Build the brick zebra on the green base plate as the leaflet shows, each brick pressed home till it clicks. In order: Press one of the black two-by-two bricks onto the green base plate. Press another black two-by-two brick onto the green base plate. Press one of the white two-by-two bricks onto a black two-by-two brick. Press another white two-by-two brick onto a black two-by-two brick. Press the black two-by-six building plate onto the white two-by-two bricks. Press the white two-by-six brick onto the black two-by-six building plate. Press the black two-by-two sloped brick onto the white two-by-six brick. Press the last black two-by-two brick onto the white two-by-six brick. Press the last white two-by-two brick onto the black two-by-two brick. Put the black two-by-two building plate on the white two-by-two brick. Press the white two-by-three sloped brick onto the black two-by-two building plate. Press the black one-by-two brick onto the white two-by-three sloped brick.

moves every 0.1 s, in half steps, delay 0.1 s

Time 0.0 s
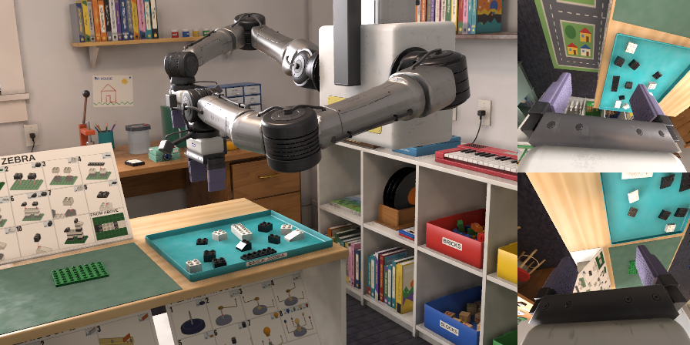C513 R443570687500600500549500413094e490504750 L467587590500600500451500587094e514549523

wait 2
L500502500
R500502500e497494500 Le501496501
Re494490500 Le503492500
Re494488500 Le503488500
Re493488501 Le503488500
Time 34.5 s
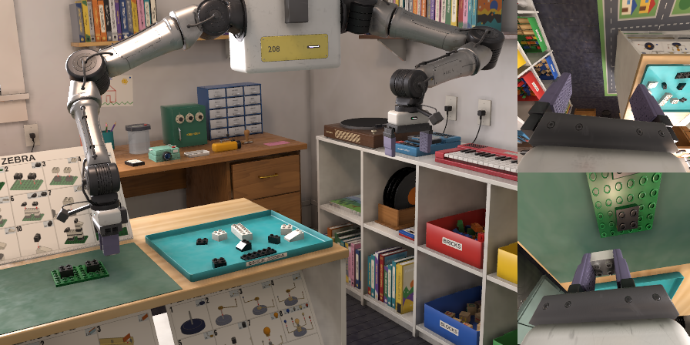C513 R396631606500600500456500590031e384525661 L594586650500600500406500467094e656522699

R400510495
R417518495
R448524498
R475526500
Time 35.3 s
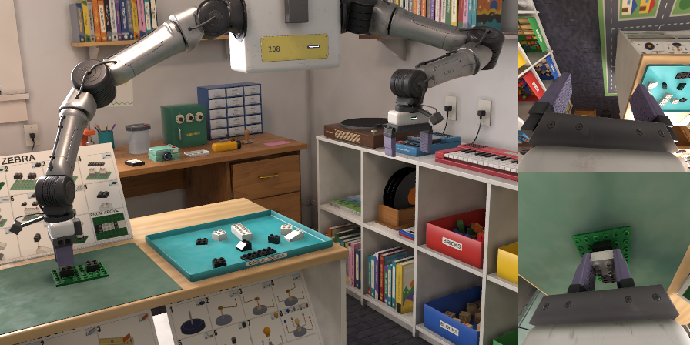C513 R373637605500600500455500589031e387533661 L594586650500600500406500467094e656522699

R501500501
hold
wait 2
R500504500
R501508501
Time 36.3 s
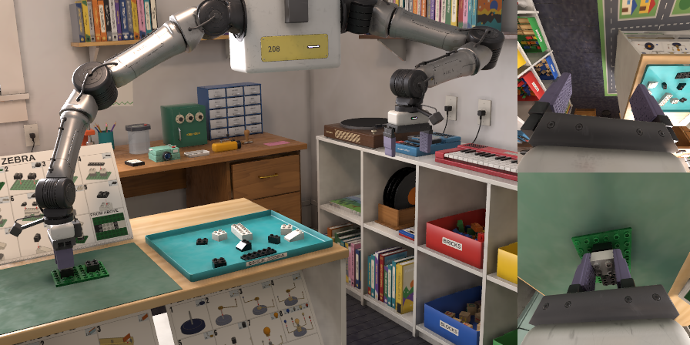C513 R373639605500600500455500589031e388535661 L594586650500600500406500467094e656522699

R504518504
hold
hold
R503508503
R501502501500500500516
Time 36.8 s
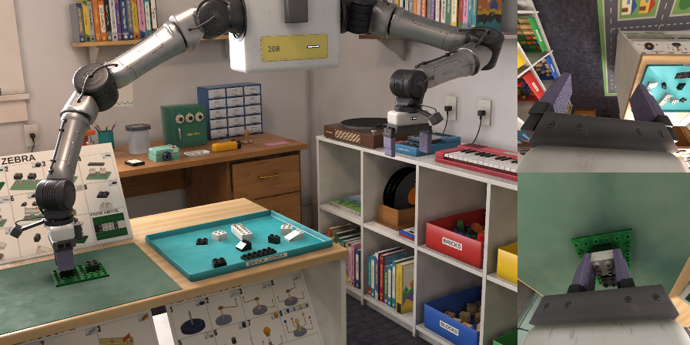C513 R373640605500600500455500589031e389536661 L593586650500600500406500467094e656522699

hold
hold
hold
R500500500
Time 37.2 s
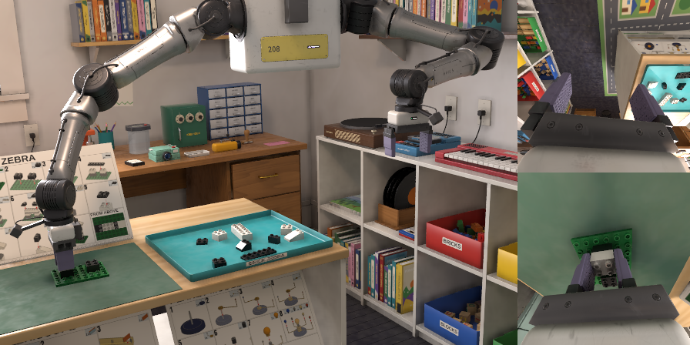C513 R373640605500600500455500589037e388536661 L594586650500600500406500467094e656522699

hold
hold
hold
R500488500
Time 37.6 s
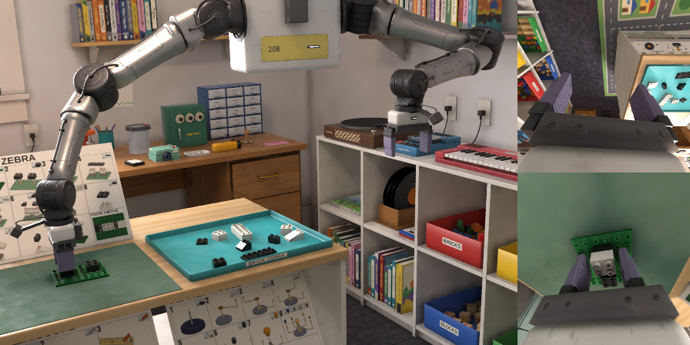C513 R373640605500600500455500589047e388536661 L594586650500600500406500467094e656522699

R504472501
R520460514500498500500e470442504
R542458529500496500500
R566468544500496500500
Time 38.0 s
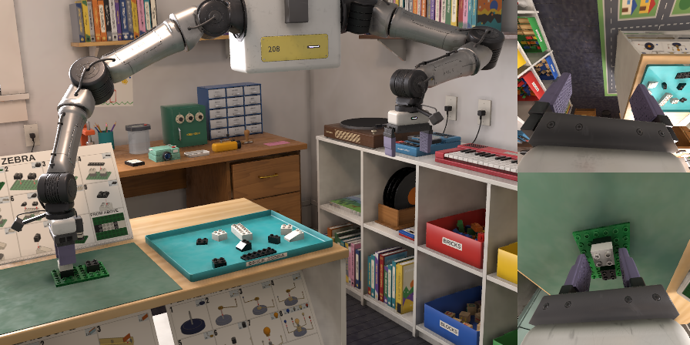C513 R377633607500600500454500589047e383524662 L594586650500600500406500467094e656522699

R582482554501494499500
R589492559501494499500
R589498559500494500500
R590502557500494500500
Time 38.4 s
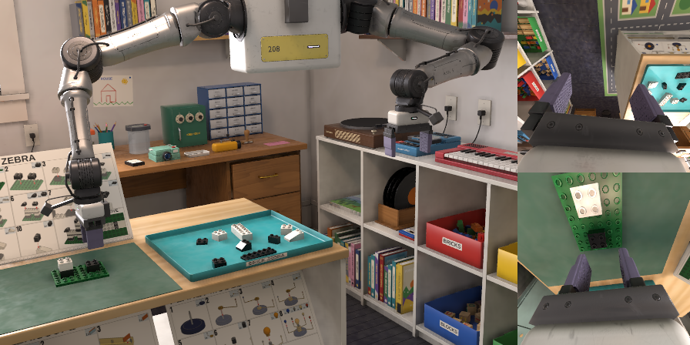C513 R391630617500600500451500587047e380517663 L594586650500600500406500467094e656522699

R589504559501494499500
R587504557501494499500
R587504557500492500500
R587504557499492499500
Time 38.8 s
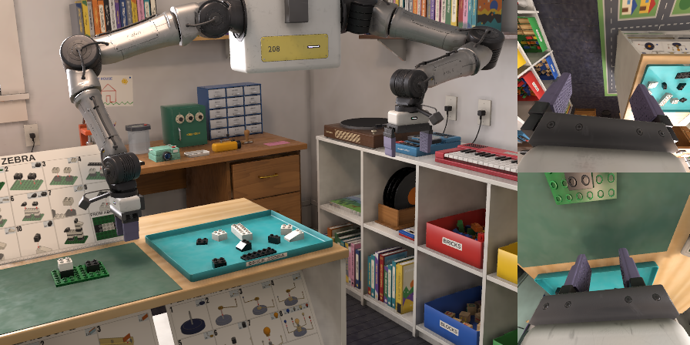C513 R411630630500600500447499585047e379517664 L594586650500600500406500467094e656522699

R587504557501494499500
R586504559501494499500
R587504557500494500500
R587504557500494500500
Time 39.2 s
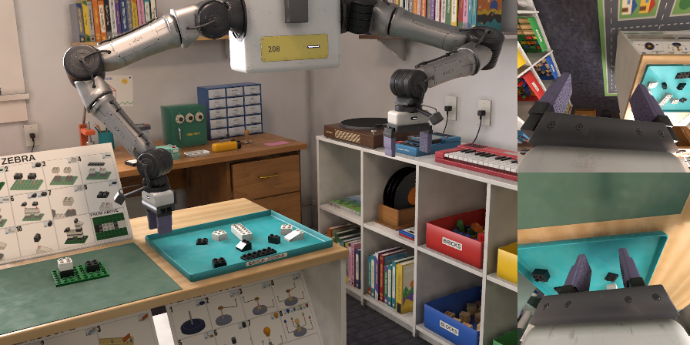C513 R430631642500600500442500582047e381524666 L594586650500600500406500467094e656522699

R587504557500494500500
R587504557500494500500
R586506556500494500500
R579508552500494500500
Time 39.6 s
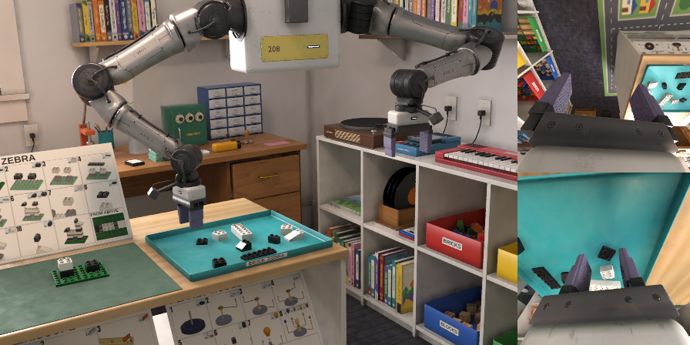C513 R449631655500600500439500579047e385536670 L594586650500600500406500467094e656522699

R567510546500494500500
R546512530500494500500
R524514516
R508510506501498499500
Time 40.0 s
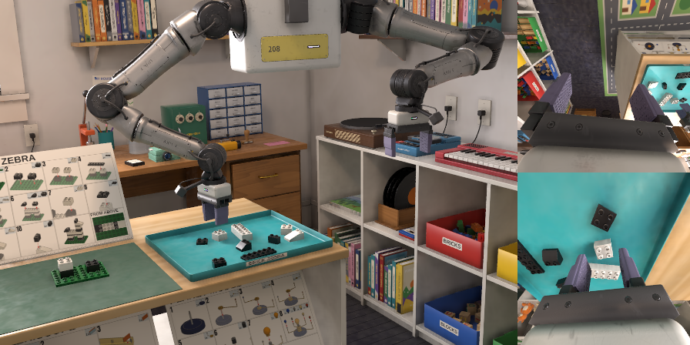C513 R463634665500600500435500576047e392549673 L594586650500600500406500467094e656522699

hold
hold
hold
R500510500
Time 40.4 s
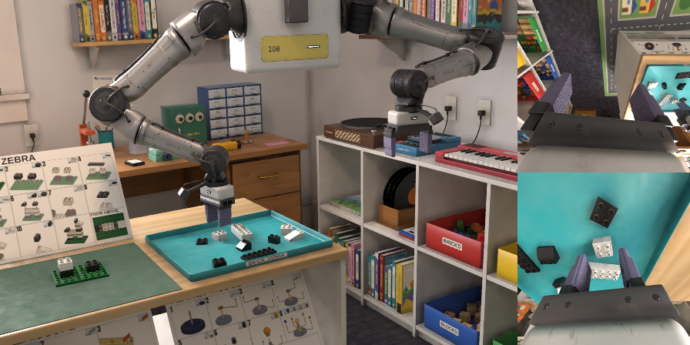C513 R464635665500600500434500576047e393550674 L594586650500600500406500467094e656522699

R500522500
R500532500500498500500
R499536499
R499532499
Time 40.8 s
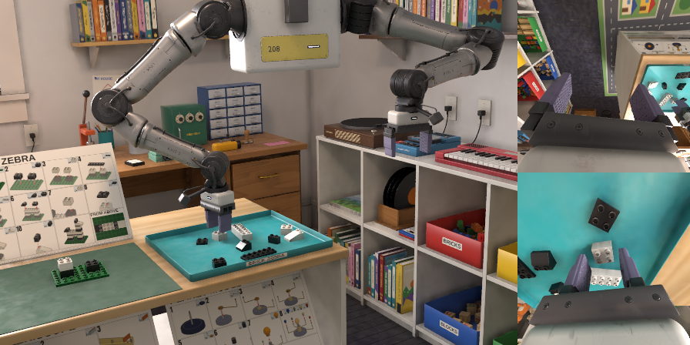C513 R464640665500600500434500575047e394552674 L594586650500600500406500467094e656522699

R500526500
R500516500
R500508500
R500504500
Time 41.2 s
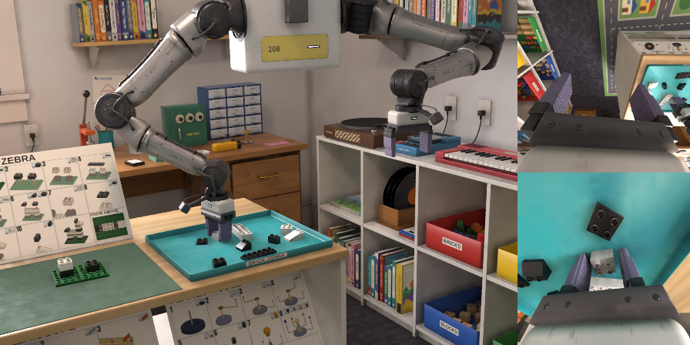C513 R464645665500600500434500575047e396555675 L594586650500600500406500467094e656522699

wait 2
R500500500500500500460
R500500500500500500460
R500500500500500500460
hold
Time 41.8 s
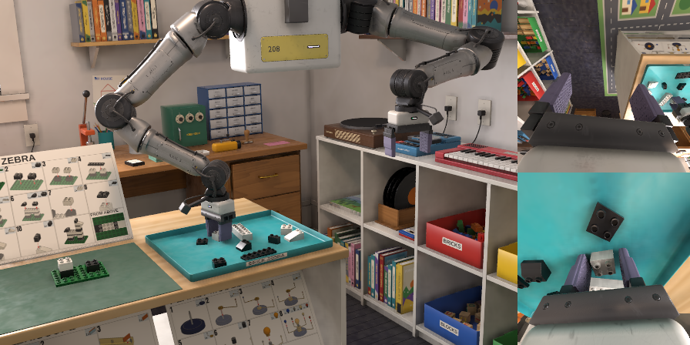C513 R464645665500600500434500575047e396555675 L594586650500600500406500467094e656522699

R500500500500500500460
R500500500500500500464
hold
hold
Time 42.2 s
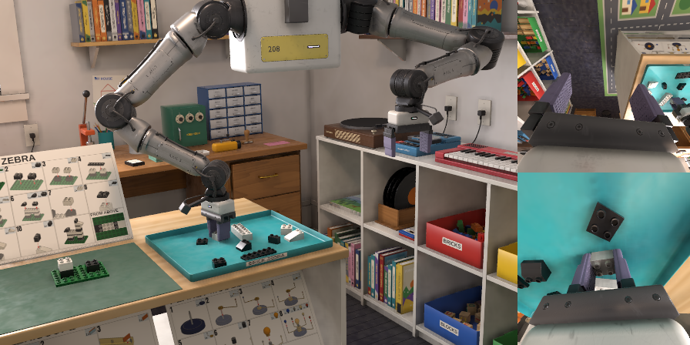C513 R464645665500600500434500575031e396555675 L594586650500600500406500467094e656522699

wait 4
R500486500
R497472497
R483458489500502500500
R465450476500504500500
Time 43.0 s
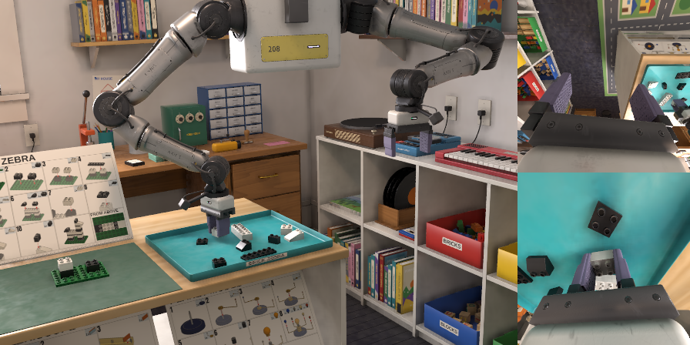C513 R464641665500600500434500575031e395553675 L594586650500600500406500467094e656522699

R442456461500506500500
R427468448500508500500
R420480444500508500500
R418488443500506500500
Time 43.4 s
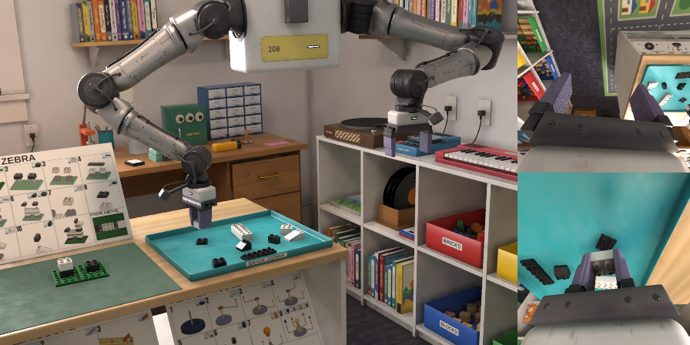C513 R451633656500600500438500578031e387540670 L594586650500600500406500467094e656522699

R418492443500506500500
R416494443500508500500
R416496443500508500500
R418496443499508501500
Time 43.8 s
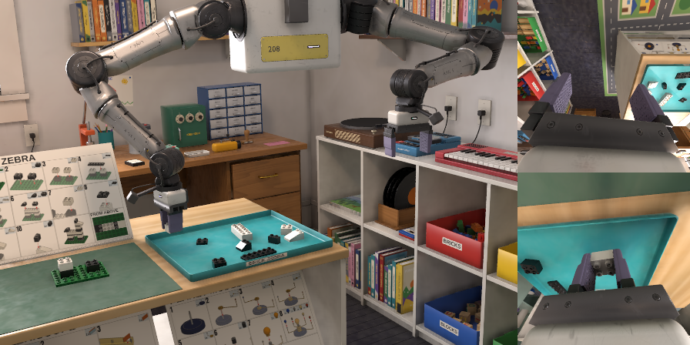C513 R432631643500600500442500582031e382527667 L594586650500600500406500467094e656522699

R418496443499508501500
R417496444500508500500
R416496443500506500500
R417496441500506500500
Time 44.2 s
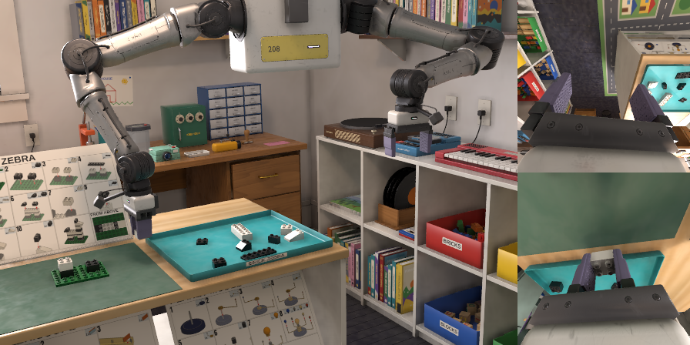C513 R414630631500600500447500585031e380519664 L594586650500600500406500467094e656522699

R418498443500508500500
R420498444499508501500
R424500448499508501500
R434502456500506500500
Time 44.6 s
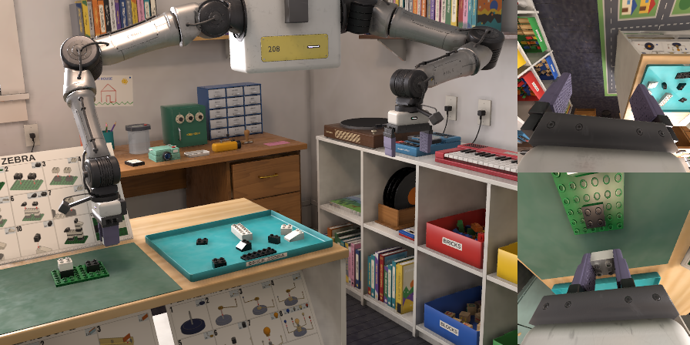C513 R397630618500600500452500588031e380517663 L594586650500600500406500467094e656522699

R456506470500506500500
R476510484
R490512493
R497508497500502500500
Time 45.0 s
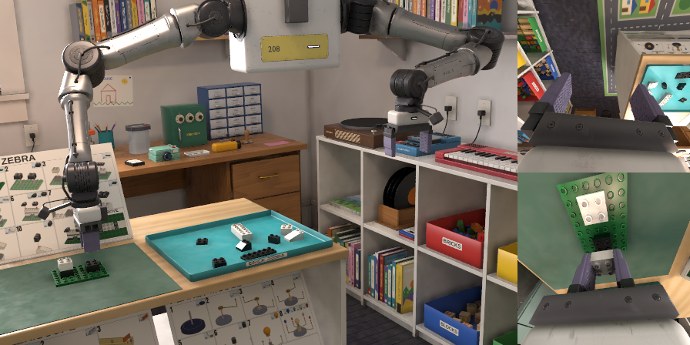C513 R388631612500600500455500589031e381520662 L594586650500600500406500467094e656522699

R500504500
hold
hold
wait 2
R500510500
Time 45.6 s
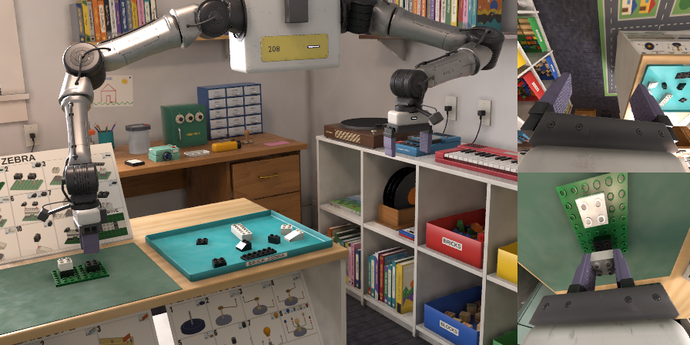C513 R388632612500600500456500590031e382522662 L594586650500600500406500467094e656522699

R500520500500498500500
R503524500
R503522500
R500516500
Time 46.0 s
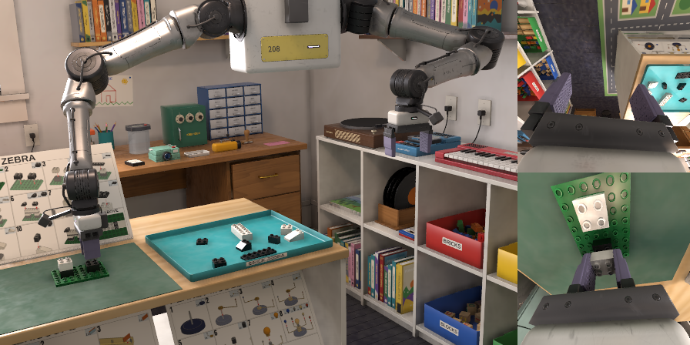C513 R388636612500600500455500589031e383525662 L594586650500600500406500467094e656522699

R499510501
R499508499
R499508499
R500512500
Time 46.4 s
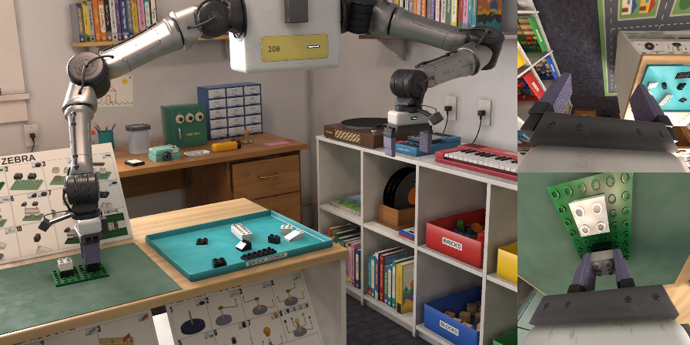C513 R388639612500600500455500589031e384528662 L594586650500600500406500467094e656522699

R504518504
R504518504
hold
R504514504500500500500
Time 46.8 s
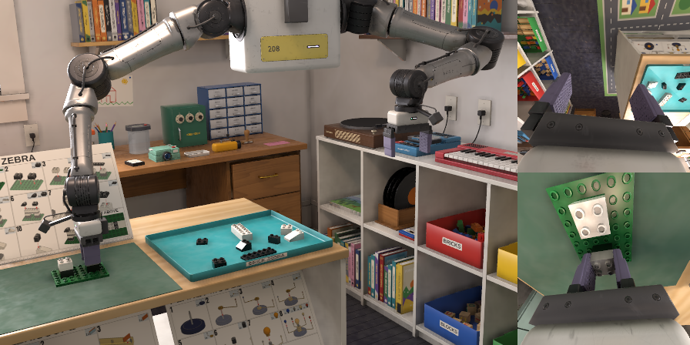C513 R388640612500600500455500589031e384529662 L593586650500600500406500467094e656522699

hold
hold
R503508503
R501502501500500500516
R500500500
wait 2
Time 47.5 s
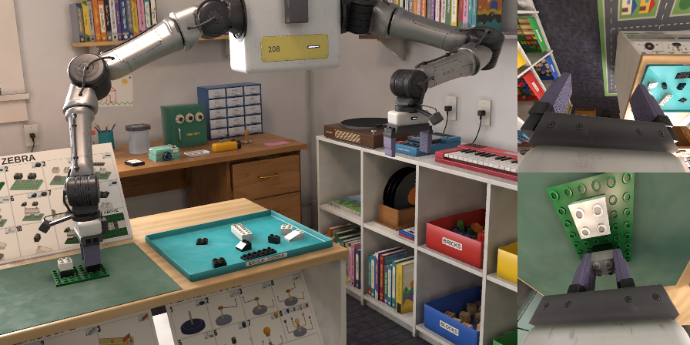C513 R388640612500600500455500589031e384529662 L594586650500600500406500467094e656522699

hold
hold
hold
hold
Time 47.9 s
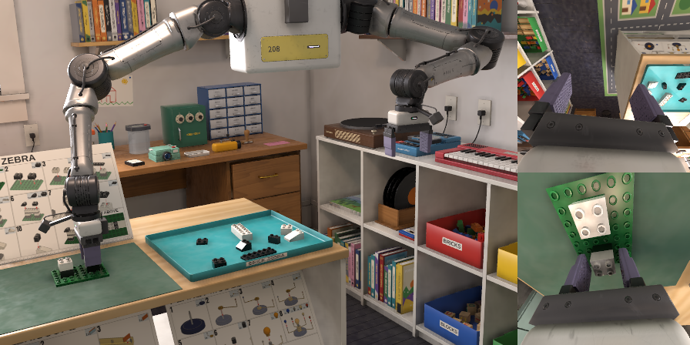C513 R388640612500600500455500589047e384529662 L594586650500600500406500467094e656522699

R500488500
R504474501
R524460504500498500500
R551458509
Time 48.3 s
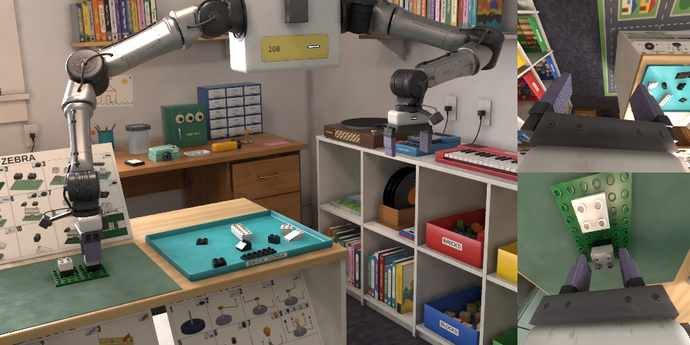C513 R390634613500600500455500589047e382524662 L593586650500600500406500467094e656522699

R576468512500496500500
R593482515
R600494519501496499500
R602500521501494499500
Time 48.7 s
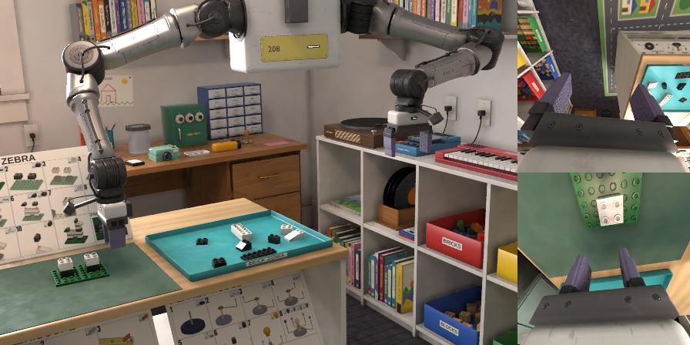C513 R406630615500600500453500588047e381520662 L594586650500600500406500467094e656522699

R602504518500494500500
R600504516500496500500
R600504516500496500500
R600506519500496500500
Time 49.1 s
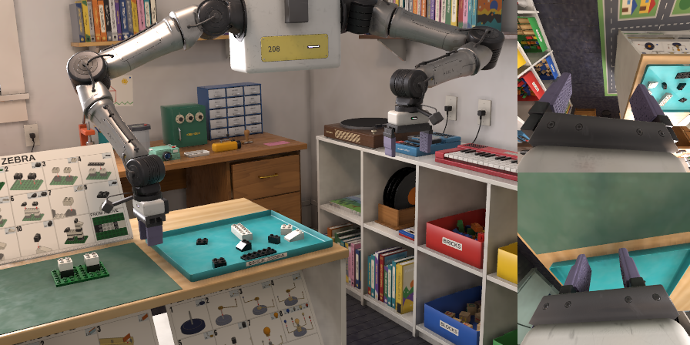C513 R428630619500600500449500586047e384527661 L594586650500600500406500467094e656522699

R600506519500494500500
R602504518
R602504518500496500500
R602504518500494500500
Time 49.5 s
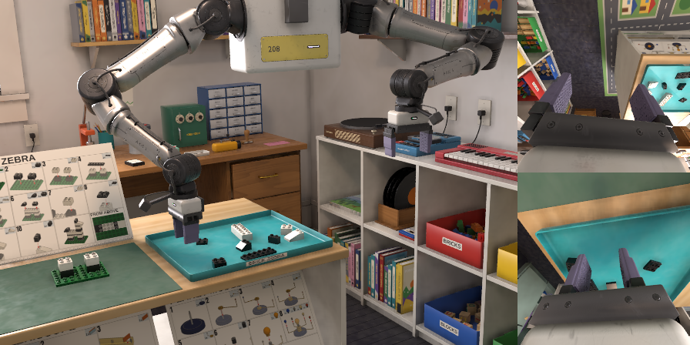C513 R450631623500600500446500584047e391539660 L594586650500600500406500467094e656522699

R602506518
R600506516501496499500
R599506518501494499500
R599506518500494500500
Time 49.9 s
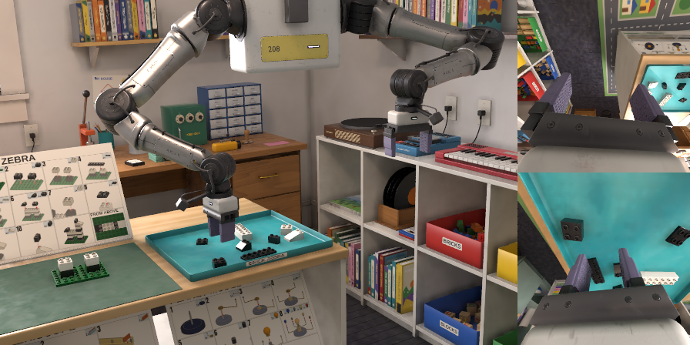C513 R472632627500600500443500582047e402552657 L594586650500600500406500467094e656522699

R592508516500496500500
R579510515500496500500
R551514509500496500500
R527516504500496500500
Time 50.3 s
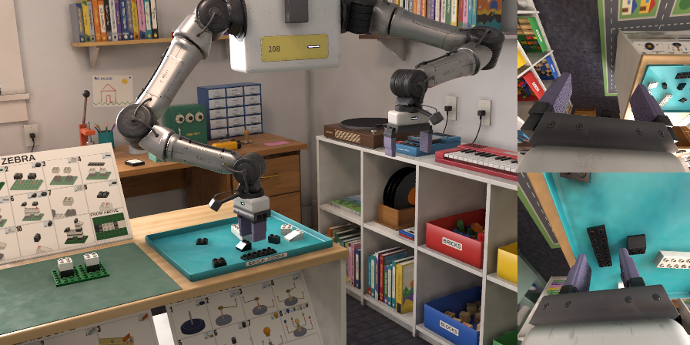C513 R491634631500600500440500580047e416562655 L594586650500600500406500467094e656522699

R510510502
hold
hold
hold
R497510500
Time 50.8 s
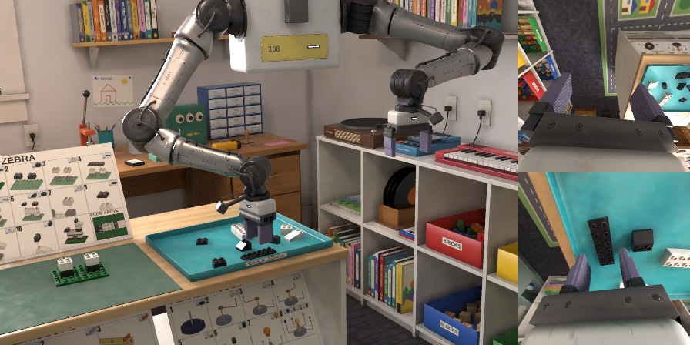C513 R493636631500600500439500579047e419565655 L594586650500600500406500467094e656522699

R497520500
R499530499
R499536499
R499534499
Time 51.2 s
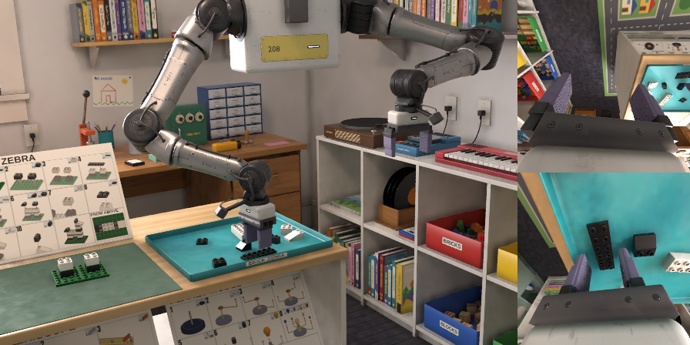C513 R493640631500600500439500579047e420566656 L594586650500600500406500467094e656522699

R499526501
R500516500
R500508500
hold
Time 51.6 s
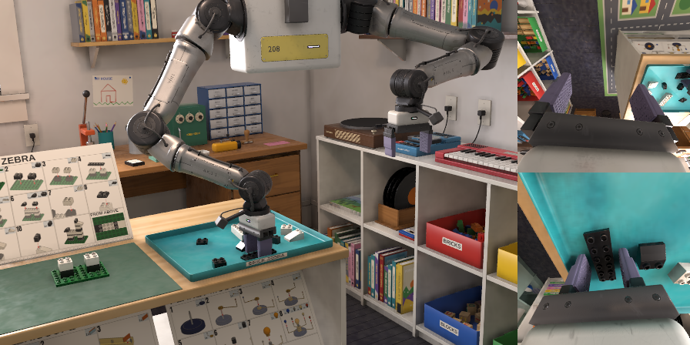C513 R493646631500600500439500579047e422567657 L594586650500600500406500467094e656522699

hold
R500500500500502500460
R500500500500502500460
R500500500500500500460
R500500500500500500460
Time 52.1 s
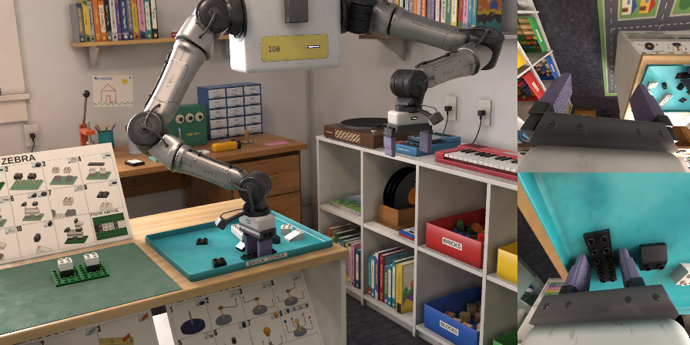C513 R493646631500600500440500580043e422567657 L594586650500600500406500467094e656522699

R500500500500500500466
hold
hold
hold
R500486500
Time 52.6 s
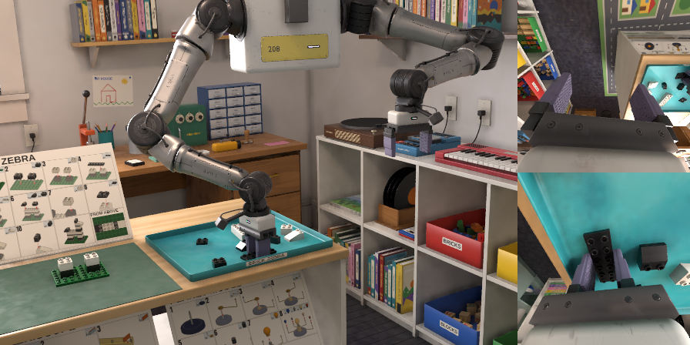C513 R493646631500600500440500580031e422567657 L594586650500600500406500467094e656522699

R494470500
R475454494
R451446490500502500500
R422454484500504500500
